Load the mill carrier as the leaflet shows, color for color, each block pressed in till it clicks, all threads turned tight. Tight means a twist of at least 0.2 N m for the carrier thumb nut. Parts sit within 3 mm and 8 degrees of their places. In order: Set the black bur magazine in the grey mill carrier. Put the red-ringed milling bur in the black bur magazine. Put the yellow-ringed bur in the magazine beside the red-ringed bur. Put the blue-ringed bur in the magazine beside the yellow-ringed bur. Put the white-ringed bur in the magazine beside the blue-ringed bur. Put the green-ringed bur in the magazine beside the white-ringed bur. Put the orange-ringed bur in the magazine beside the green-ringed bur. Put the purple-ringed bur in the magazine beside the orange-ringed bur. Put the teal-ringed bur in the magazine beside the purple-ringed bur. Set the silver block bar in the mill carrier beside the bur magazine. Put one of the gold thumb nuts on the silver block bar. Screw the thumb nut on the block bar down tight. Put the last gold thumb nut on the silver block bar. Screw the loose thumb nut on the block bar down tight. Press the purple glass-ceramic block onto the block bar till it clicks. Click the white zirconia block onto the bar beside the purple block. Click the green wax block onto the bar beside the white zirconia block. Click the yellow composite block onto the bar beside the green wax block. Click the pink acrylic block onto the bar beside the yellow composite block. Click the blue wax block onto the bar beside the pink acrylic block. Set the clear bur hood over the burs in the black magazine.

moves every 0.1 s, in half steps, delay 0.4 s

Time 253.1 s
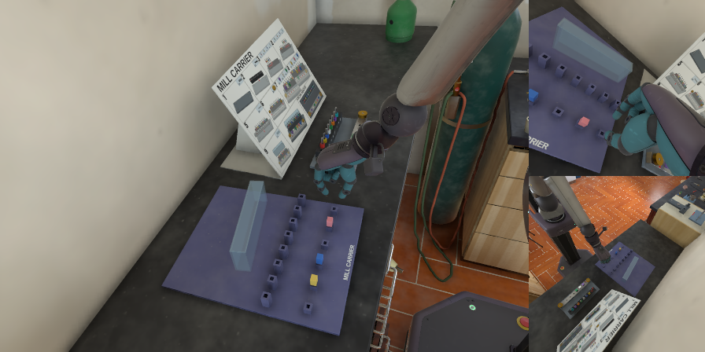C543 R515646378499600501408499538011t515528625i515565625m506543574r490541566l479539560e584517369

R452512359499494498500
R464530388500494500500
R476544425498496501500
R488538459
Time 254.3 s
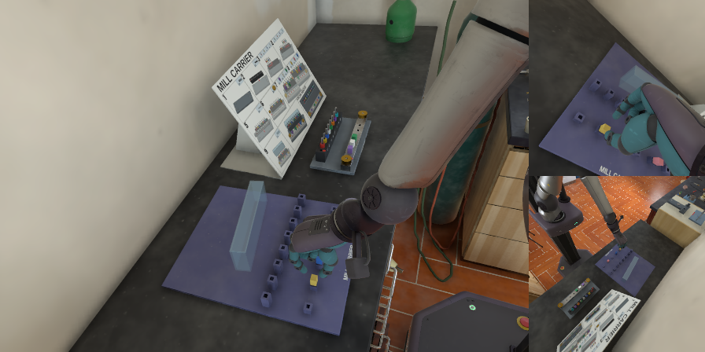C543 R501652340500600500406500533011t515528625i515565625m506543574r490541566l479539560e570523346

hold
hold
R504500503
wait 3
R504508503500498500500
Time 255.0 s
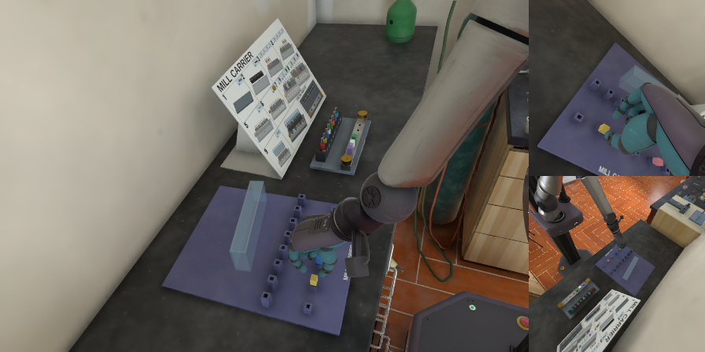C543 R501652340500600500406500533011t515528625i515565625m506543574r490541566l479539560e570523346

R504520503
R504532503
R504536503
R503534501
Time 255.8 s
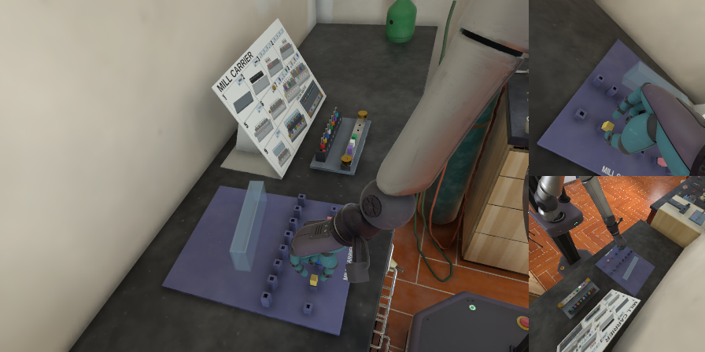C543 R501657341500600500405500532011t515528625i515565625m506543574r490541566l479539560e566526347

hold
hold
Rt500505500i501495500
hold
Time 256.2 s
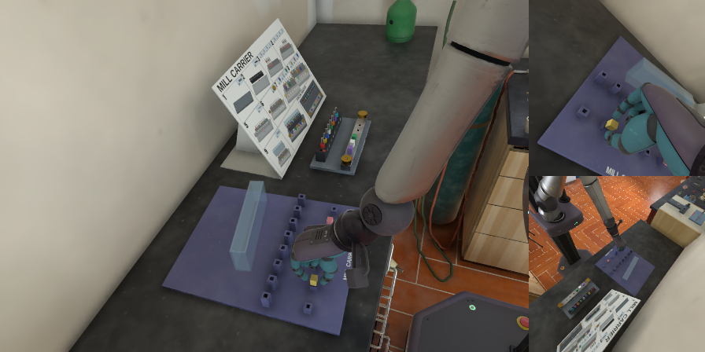C543 R501660341500600500405500532011t515528625i515565625m506543574r490541566l479539560e564528348

Rt500505500i500495500
Rt500505500i500495500
Rt500505500i500495500
Rt500501499i500498499
Rt500507497i501493497m500500499l500501499
Rt501513495i502488495m500500497r500500497l501500497
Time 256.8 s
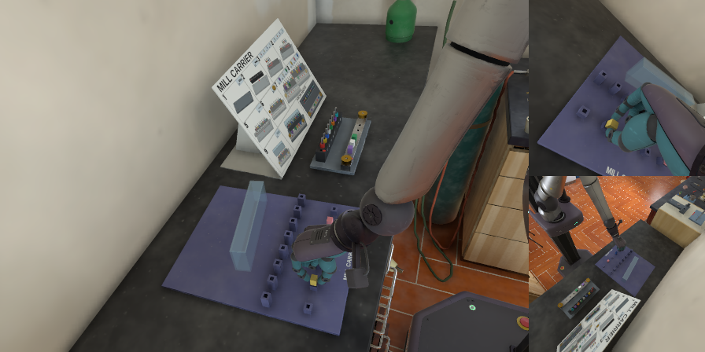C543 R501660341500600500405500532003t515534625i516560626m506543574r490541566l479539560e564528348

Rt502516494i503485494l501500497
Rm500500497r500500497l501501497
R503488501i502486495m500500497r500500497l501501497
R503470501m500500497
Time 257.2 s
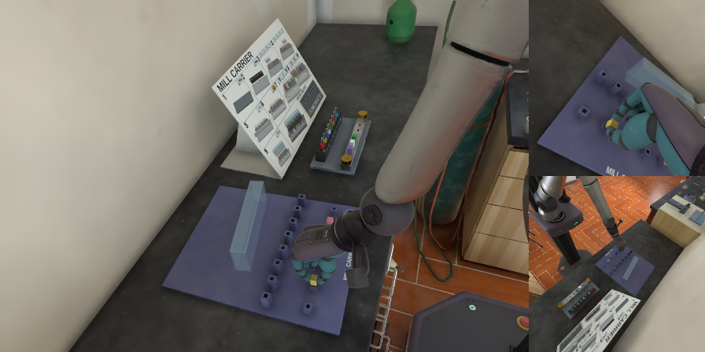C543 R501660341500600500405500532001t515535624i516558625m506543574r490541565l478539559e564528348

R513448512m500500497r500500497l500500498
R529434530
R552436559t502514495i503485494m500500497r500501497l500500498
R572450585500502500500
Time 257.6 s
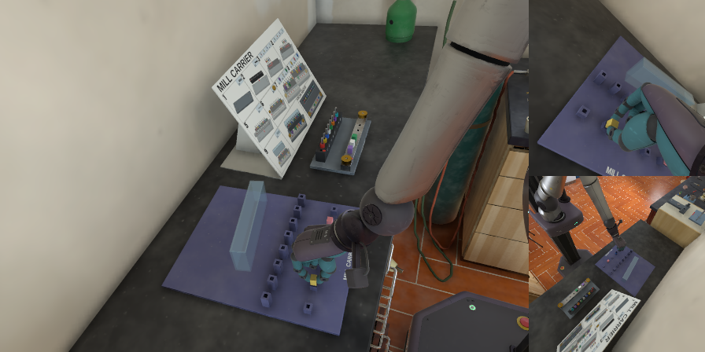C543 R501659341500600500405500532000t515536624i516558625m507544570r490541561l479540555e565527348

R581466605m500500497l500501498
R583480617m500500497r499501498
R579486626500502500500
R571488632501504502500m500501499r499501499l500501500
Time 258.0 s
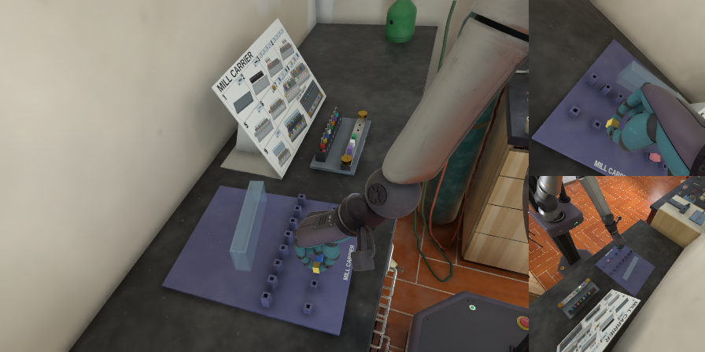C543 R505650346500600500405500532000t515536624i516558625m507544566r490541558l479540553e575520350

R564488638
R558490639
R553490641500502500500
R549490643500502500500
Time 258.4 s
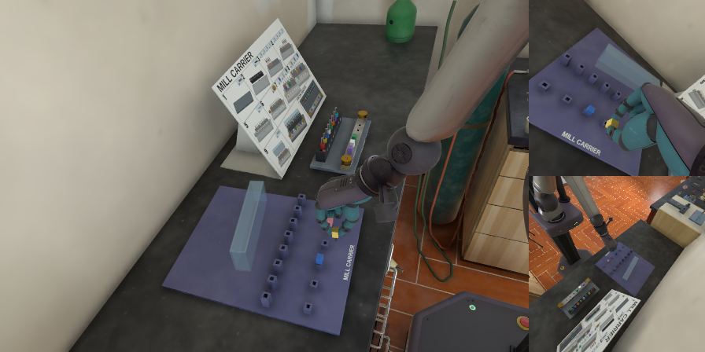C543 R517647363500600500406500533000t516536624i517558625m507544563r490542556l478541551e584515363

R546488645500504500500
R546488645
R544488646501504502500
R542488647
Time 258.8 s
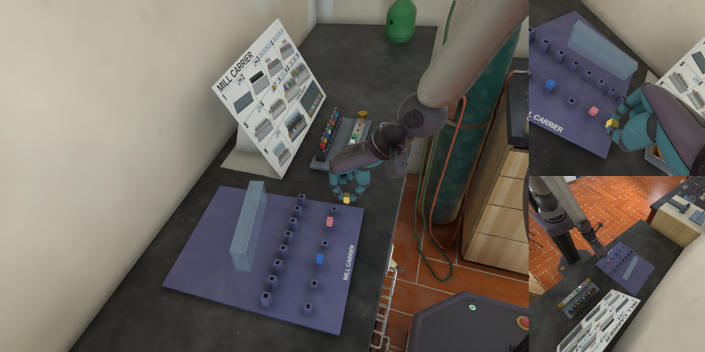C543 R525645385499600500406499535000t516536624i517558625m507545563r490542556l478542551e593515377

R542490647
R542490647501502502500
R542490647501504502500
R541494645
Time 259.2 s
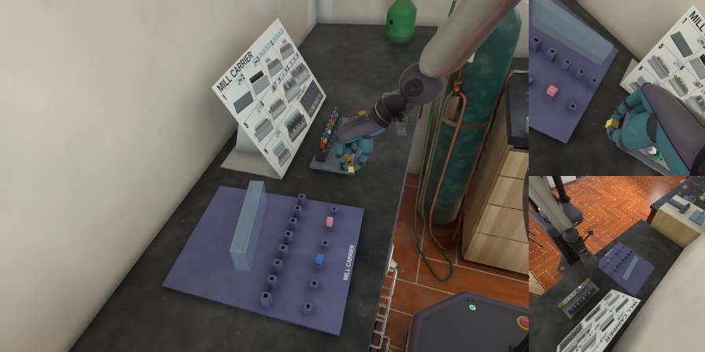C543 R532644407499600500407499536000t516536624i517558625m507545563r489542556l478542551e605517391

R539506641
R537528631501504502500
R531548607
R521560570
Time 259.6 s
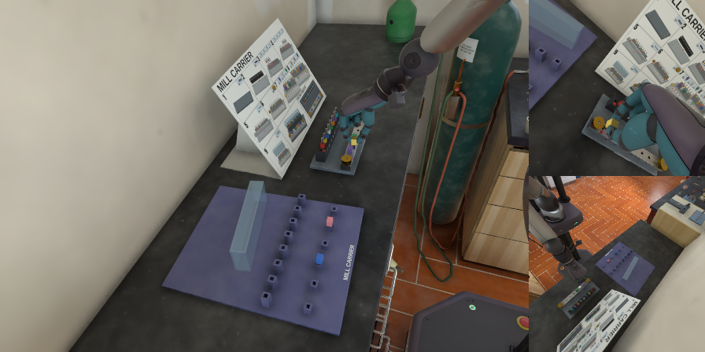C543 R538642429498600501407498537000t516536624i517558625m507545563r489542556l478542551e618523403

R513554536
R507536514
hold
R502506499t503514496
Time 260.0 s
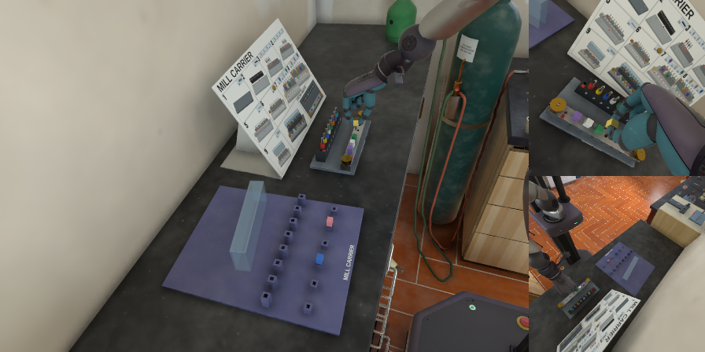C543 R543647449498600501408498539000t516536624i517558625m507545563r489542556l478542551e625533414

hold
hold
hold
hold
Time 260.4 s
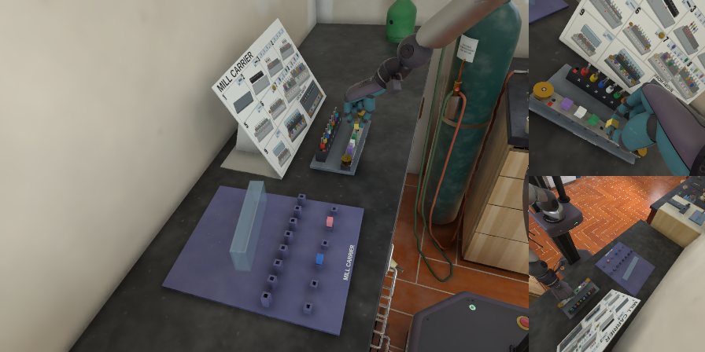C543 R544652452498600501408497539000t516536624i517558625m507545563r489542556l478542551e625536418

R501498497
R500498496
hold
R500498496
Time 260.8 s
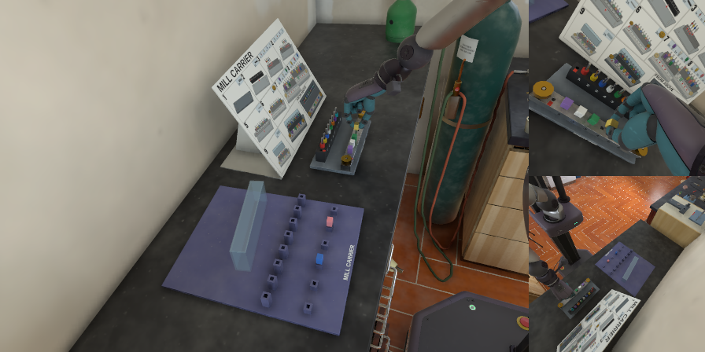C543 R544653452498600501408497539000t516536624i517558625m507545563r489542556l478542551e625537418

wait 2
R501500497501500497500
R500504496502502495500
R500506496503502492500
R500506496
R501506497
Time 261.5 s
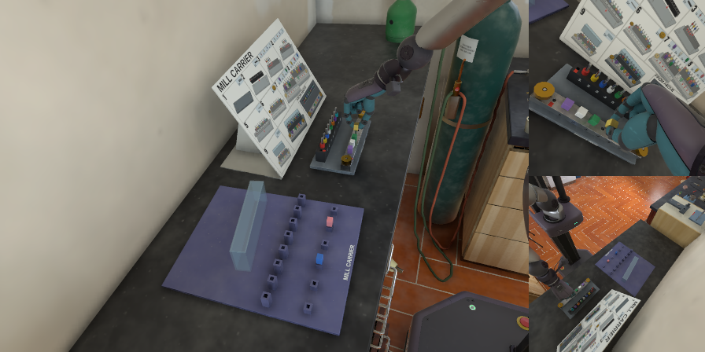C543 R544653452498600501408498539000t516536624i517558625m507545563r489542556l478542551e625536417

hold
R502504499
R502504499
R502504499
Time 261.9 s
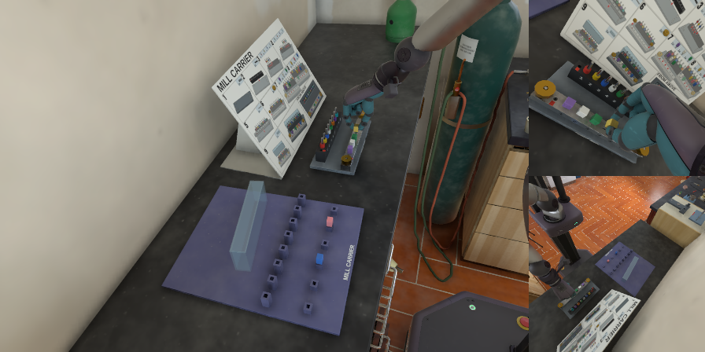C543 R543654451501600502408500540000t516536624i517558625m507545563r489542556l478542551e620535416

R502506499
R501508497
R501510497
R501510497
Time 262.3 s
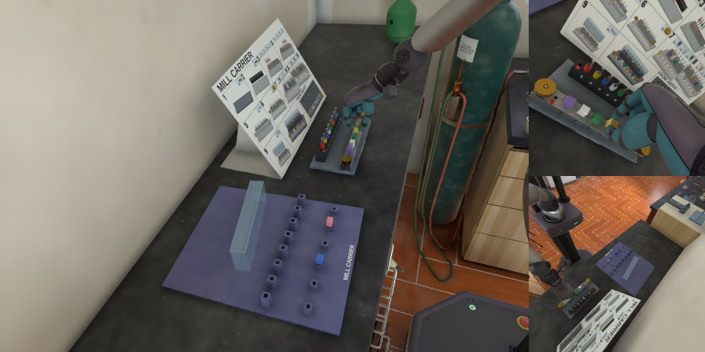C543 R543655451501600502408500540000t516536624i517558625m507545563r489542556l478542551e620535416

hold
hold
hold
hold
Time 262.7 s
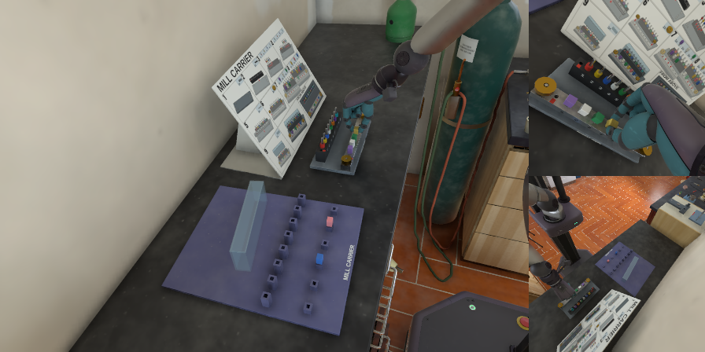C543 R543656451501600502408500540000t516536624i517558625m507545563r489542556l478542551e619536417

R504500498t503518493i502482493
R504502498t504529487i504473487
R502506499t505532484i506469484
R501510497t505532484i507469483
R501516497i506468483r500501500
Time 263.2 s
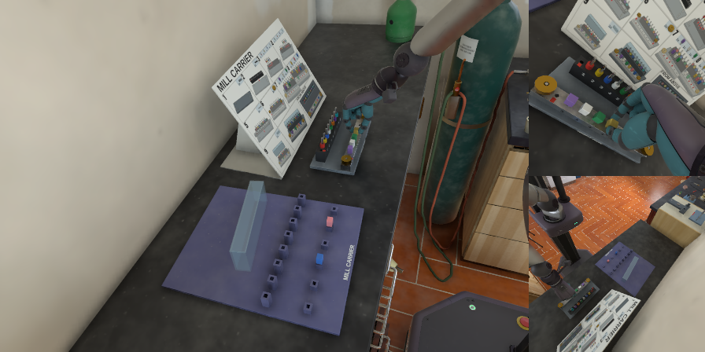C543 R543657451501600502408500540000t516536624i517558625m507545563r489542556l478542551e619536417

R501520497t504532484
hold
hold
R501506497t503532484
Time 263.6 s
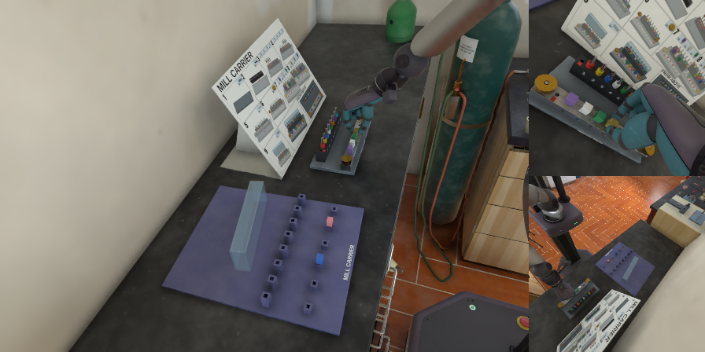C543 R543658451501600502408500540000t517537624i516557625m507545563r489542556l478542551e619537418

R501498497
R501496497
hold
hold
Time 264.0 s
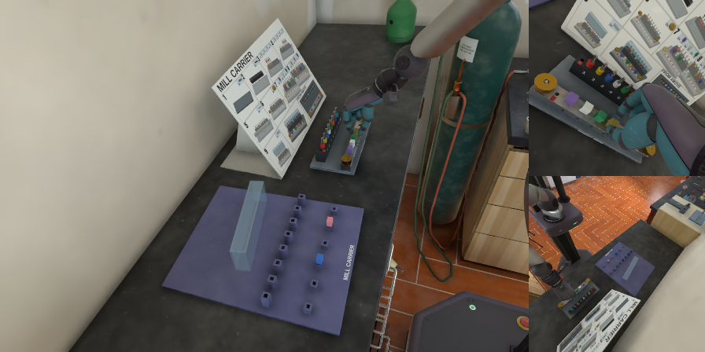C543 R544658452501600503408500540000t517537624i516557625m507545563r490543556l478542551e619537418

hold
Rt502525489i505475488
Rt500509497i501491497
Rt500499500i500501500
Rt500497500i500503500
Rt501496500i500505500
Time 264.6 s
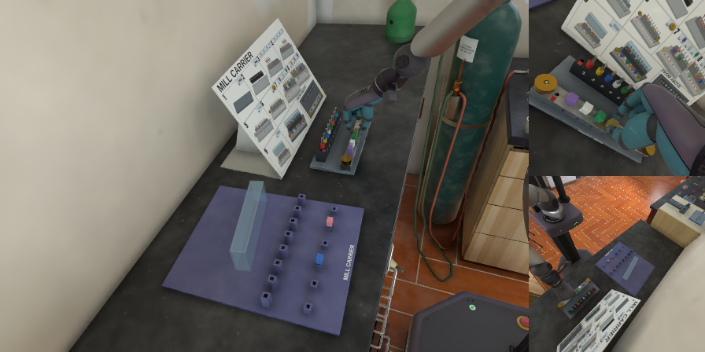C543 R544658451501600502408500540000t516537624i516558625m507545563r490543556l478542551e619537418

Rt500493500i500507500m500500502r500498503l501498502
Rt499494500i499504500m500499507r500499503l500499503
Rt499497500m500499505r500498506l500498506
R503494496m500498505r500499505
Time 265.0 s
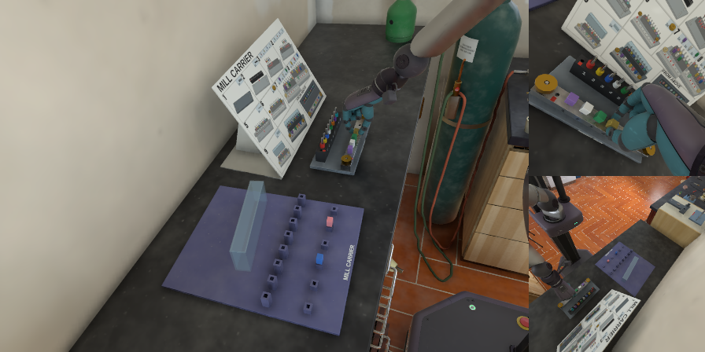C543 R543658451501600502408500540004t516534624i516561625m507545563r490543556l478542551e619537418

R501476493m500499504r500500504l500500503
R496456484r500500502l501500502
R484444454r500500502
R471446419498498501500m499501502
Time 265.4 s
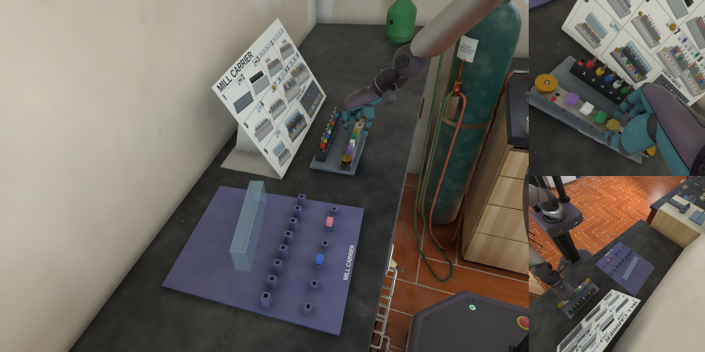C543 R543658451501600502408500540011t516528624i515566625m507543569r490541563l478539557e619537418

R457458387498496501500l500500501
R451472370
R449482362500496500500r500499501
R448486360500496500500
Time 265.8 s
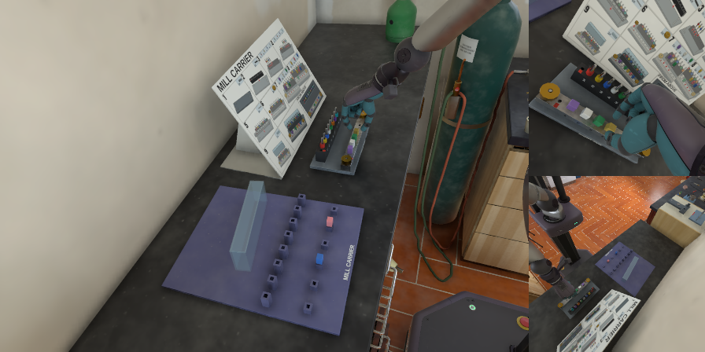C543 R542651446501600502408500540011t516528624i515566625m507543572r490541565l479539559e618531412

R448488360m500500501
R448488360498496501500e427468411
R448488360e432472409
R449488362498496501500e436476402
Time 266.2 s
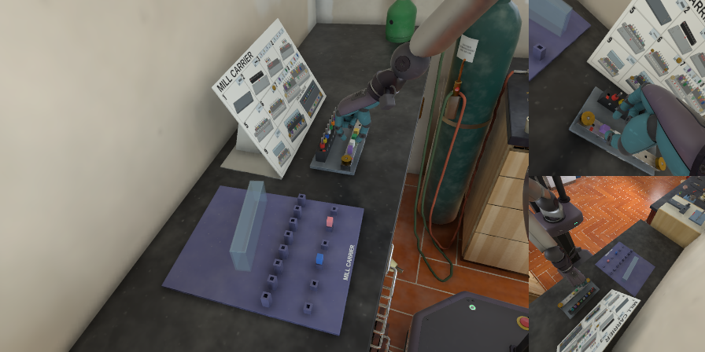C543 R534647426501600501407500538011t516528624i515566625m506543573r490540566l478539560e606523400

R449488362e436478394
R451490361500496500500e438484390
R449498362501496502500e437492393
R453512369e436502402
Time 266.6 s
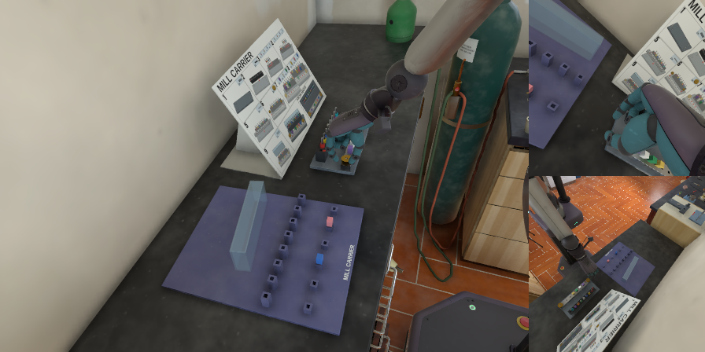C543 R525646405501600501407500536011t516528624i515566625m506543574r490540566l478539560e595518386

R464530397498496501500e437516437
R478542433
R489536465
R497522486
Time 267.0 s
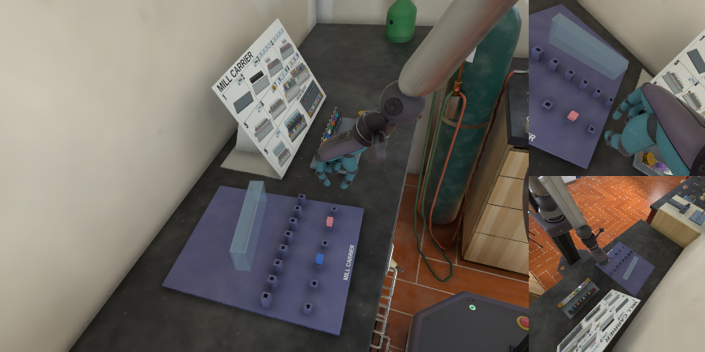C543 R517645384500600501406500535011t516528624i515566625m506543574r490540566l478539560e585516370

hold
hold
hold
hold
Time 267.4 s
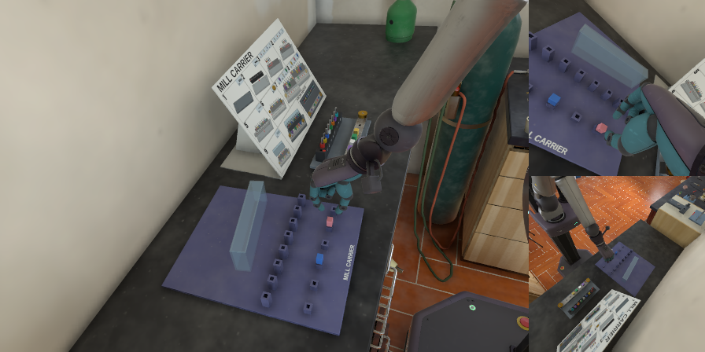C543 R514651376500600500406500534011t516528624i515566625m506543574r490540566l478539560e578519367

hold
hold
R502500504
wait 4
R504510503501498502500
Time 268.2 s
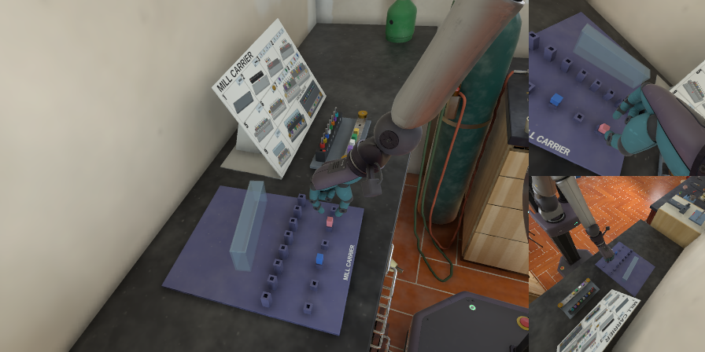C543 R514651375500600500406500533011t516528624i515566625m506543574r490540566l478539560e578520367

R504522503501494502500
R504534503
R504538503
R503536501
R503528501500500500500
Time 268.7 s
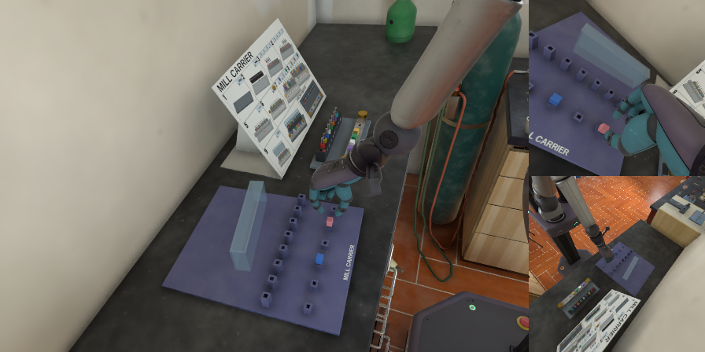C543 R514652376500600500406500533011t516528624i515566625m506543574r490540566l478539560e577520369

R503518501
hold
hold
hold
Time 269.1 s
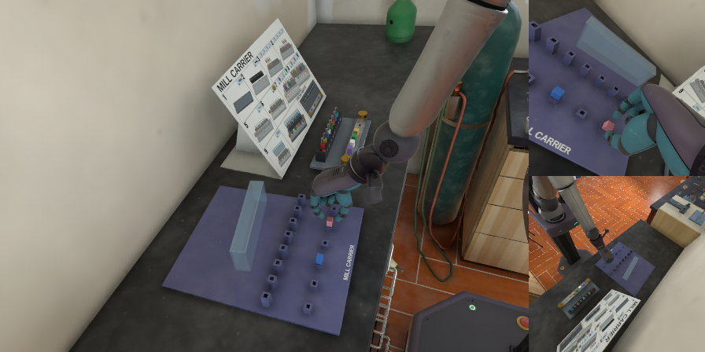C543 R514658376500600500405500531011t516528624i515566625m506543574r490540566l478539560e573524373

hold
Rt499504500i500496500
hold
Rt500504500i501495500
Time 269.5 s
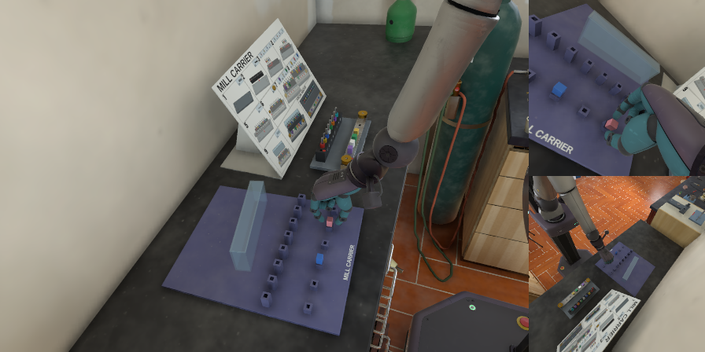C543 R514660376500600500405500531011t516528624i515566625m506543574r490540566l478539560e572525373

Rt500504500i500495500
Rt500504500i500495500
Rt500504500i501495500
Rt500502499i500497499
Rt501508498i502492497m500500498r500501498l501500498
